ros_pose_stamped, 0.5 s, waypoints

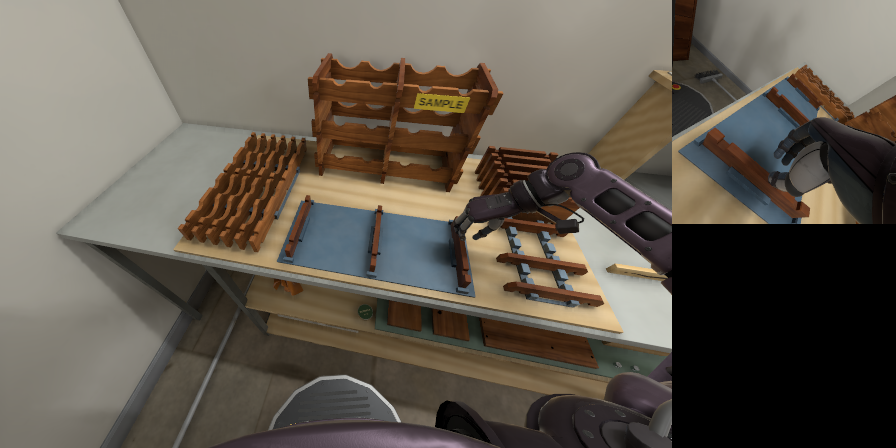R 430 -331 898, -1 1 -100, 23 97 1, 15, tips 12 25 104, 20 53 105, 5 53 105, -8 34 55, -18 33 50. Base. Head -3 51. Camera 126 -10 1340, 63 -3 -78, -6 -100 0
pose: {position: {x: 0.4298, y: -0.3306, z: 0.8976}, orientation: {x: -0.117, y: -0.993, z: -0.006, w: 0.004}}
gripper: {position: 0.0154}
thumb: {thumb_x: 0.0122, thumb_y: 0.0252, thumb_z: 0.1044}
index: {index_x: 0.0201, index_y: 0.0530, index_z: 0.1049}
middle: {middle_x: 0.0049, middle_y: 0.0534, middle_z: 0.1055}
ring: {ring_x: -0.0080, ring_y: 0.0337, ring_z: 0.0551}
little: {little_x: -0.0180, little_y: 0.0329, little_z: 0.0504}
base: {forward: 0.0000, left: 0.0000, turn_left: 0.000}
head: {pan: -0.060, tilt: 0.892}

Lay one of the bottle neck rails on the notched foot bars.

pose: {position: {x: 0.4296, y: -0.3291, z: 0.8984}, orientation: {x: -0.117, y: -0.993, z: -0.006, w: 0.004}}
gripper: {position: 0.0158}
thumb: {thumb_x: 0.0123, thumb_y: 0.0249, thumb_z: 0.1044}
index: {index_x: 0.0202, index_y: 0.0531, index_z: 0.1050}
middle: {middle_x: 0.0049, middle_y: 0.0535, middle_z: 0.1055}
ring: {ring_x: -0.0081, ring_y: 0.0338, ring_z: 0.0545}
little: {little_x: -0.0179, little_y: 0.0328, little_z: 0.0506}
base: {forward: 0.0204, left: 0.0799, turn_left: 0.003}
